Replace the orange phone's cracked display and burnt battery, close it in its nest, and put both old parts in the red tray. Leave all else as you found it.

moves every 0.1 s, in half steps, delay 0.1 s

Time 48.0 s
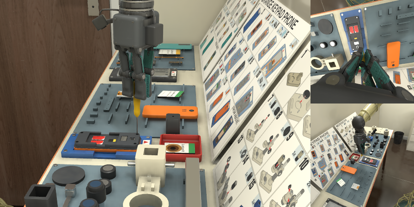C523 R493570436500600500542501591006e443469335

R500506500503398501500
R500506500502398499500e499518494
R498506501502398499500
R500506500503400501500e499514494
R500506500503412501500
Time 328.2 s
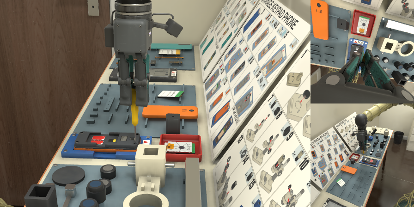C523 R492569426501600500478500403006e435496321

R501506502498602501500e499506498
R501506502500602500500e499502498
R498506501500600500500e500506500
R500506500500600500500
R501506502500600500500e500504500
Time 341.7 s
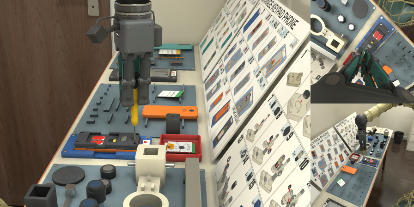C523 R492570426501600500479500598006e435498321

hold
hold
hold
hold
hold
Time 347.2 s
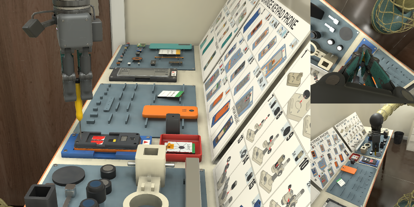C523 R465568427500600500462500593006e426497314

R489502501503396501500e497498497
R494502501501420502500e497504499
R498498501500462500500
hold
hold
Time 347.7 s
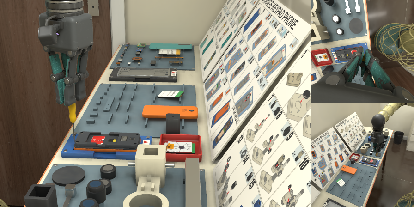C523 R462568427500600500413500549006e425498313

R501500502
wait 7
R502498504
R503498507
R503500507
R502504504
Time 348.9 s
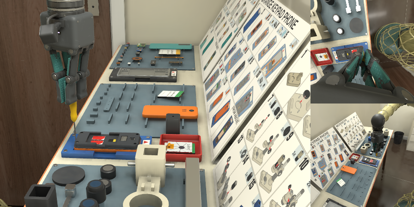C523 R463568427500600500413500550006e425498314

R501504502
R500504500
R498506501
R498508501
hold
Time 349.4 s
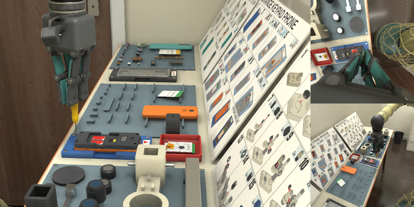C523 R463569428500600500413500550006e426498314

hold
hold
R501504502500542500500e499506498
R501504502497584499500
R501504502497598499500e503506501
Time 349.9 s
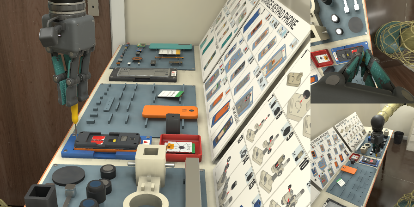C523 R463569428500600500420500560006e426498314

R501504502499600498500
R500504500500602500500e497504499
R500504500500602500500e497506497
R500504500498602501500e500506500
R500504500498600501500e501506502
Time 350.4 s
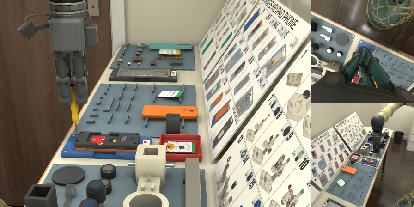C523 R463569428500600500502500600006e426499314

R500504500497600499500e500506500
R500504500497602499500
R500504500498602501500e499508498
R500504500498600501500
R500504500497600499500e500504500
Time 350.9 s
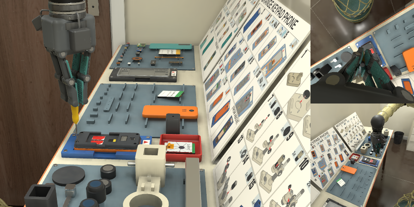C523 R463569428500600500583500556006e426500314

R500504500497602499500
R500504500498602501500e502506499
R500504500498600501500
R498504501498600501500e500504500
R498504501497600499500e501510502
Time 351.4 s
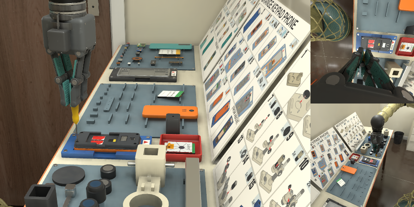C523 R463569428500600500593500464006e426500314

R500504500498600501500
R500504500500600500500e497504499
R498504501498600501500e499510498
R499504503498600501500
R501506502500600500500e501500502
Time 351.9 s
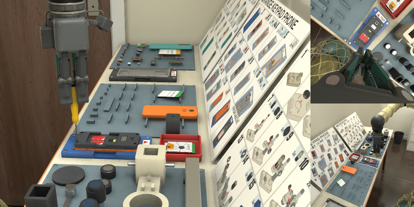C523 R463569428500600500525500403006e426502314

R498504501499600498500e496510500
R500504500500600500500
R500504500498600501500e499510498
R501504502498600501500
R499504503497600499500
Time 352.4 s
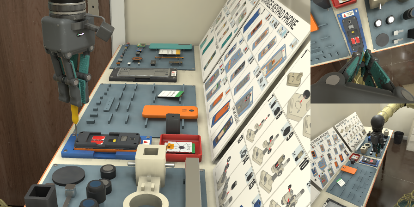C523 R463570428500600500435500424006e426502314

R500504500497600499500e499506498
R500504500500590500500
R500504500500554500500
hold
hold
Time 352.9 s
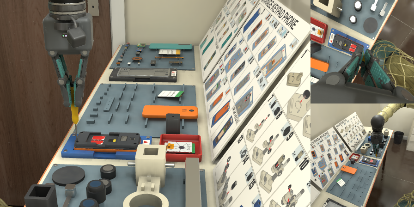C523 R463570428500600500400500494006e426502314

hold
hold
hold
hold
R500498500
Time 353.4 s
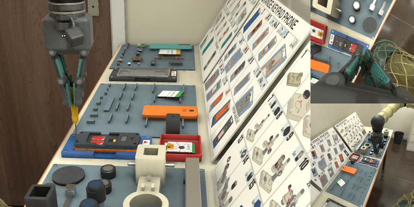C523 R463570428500600500400500496006e426502314

R500494500500492500500e499506498
R500492500500458500500e498502501
R499496503502420499500e500494500
R499498503503402501500e501496502
R500496500501400502500e501496502
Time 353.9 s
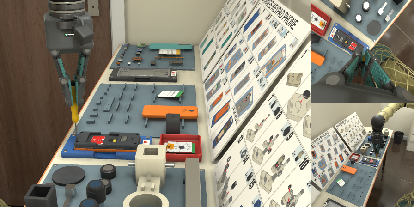C523 R463569428500600500406500465006e426502313

R500502500500400500500
R500500500502400499500e500500500
R501496502502400499500
R499502503502400499500e499498498
R499502503502400499500e501504502
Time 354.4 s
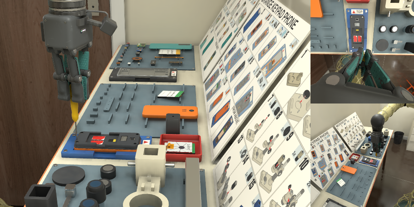C523 R463568428500600500475500403006e426501314

R502498499500400500500e500502500
R500498500500400500500
R498502501501400502500e499504498
R501496502503400501500
R501500502502400499500e499502498
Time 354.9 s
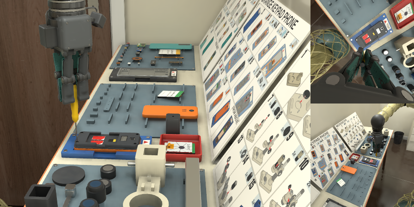C523 R463568428500600500565500424006e426501314

R501498502502400499500
R498500501502402499500e500498500
R499500503502400499500
R500500500502400499500e498498501
R500502500502400499500
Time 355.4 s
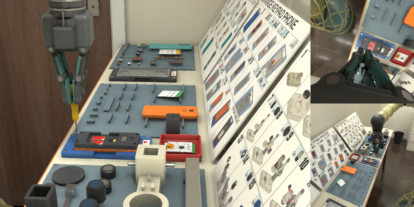C523 R463568428500600500600500509006e426500314

R500498500500400500500e499502498
R499496503500400500500
R499500503501400502500e503500501
R500498500503400501500
R500502500502400499500e500500500
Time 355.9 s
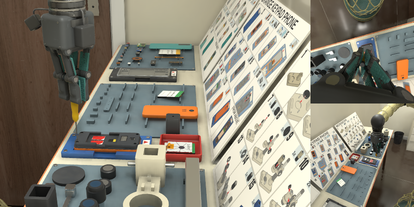C523 R463568428500600500550500587006e426500314

R498502501502400499500
R498500501502400499500e497500499
R500498500502400499500
R500498500501400502500e502502499
R501496502501400502500
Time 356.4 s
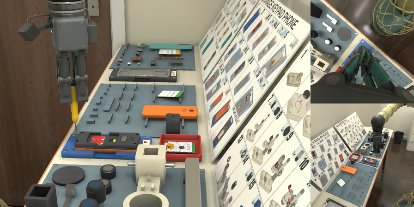C523 R463569428500600500458500591006e426499314

R499502503502410499500e498500501
R498504501502448499500
R499502498500484500500
R502502499
R499508503
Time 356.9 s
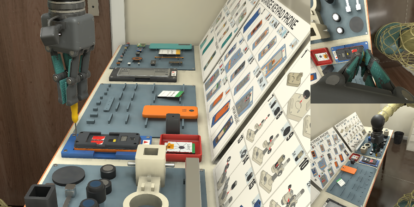C523 R463569428500600500413500550006e426499314

R499506503500500500500
hold
hold
hold
hold
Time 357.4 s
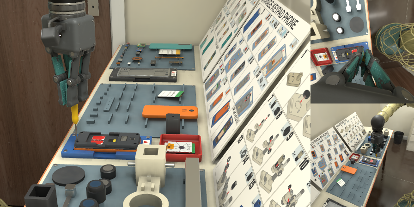C523 R463570428500600500413500550006e426499314

hold
hold
hold
hold
hold
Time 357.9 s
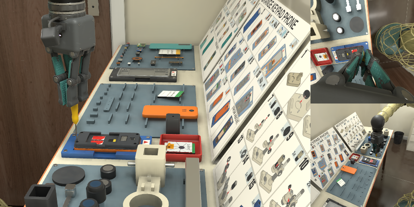C523 R463570428500600500413500550006e426499314

hold
R501504502500542500500e498508496
R501504502500584500500
R501504502500600500500e499504498
R499504503500602500500
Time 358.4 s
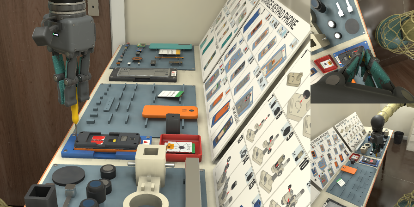C523 R463570428500600500432500573006e426499314

R498506501498602501500e497506499
R500504500497600499500
R500504500498600501500e500506500
R500504500498602501500e499510498
R498504501497602499500
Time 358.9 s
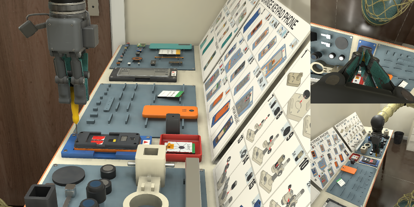C523 R464570428500600500521500598006e426500314

R498504501497600499500e499508498
R500504500498600501500
R500504500498600501500e502504499
R499504503498600501500
R499504503498600501500e500504500
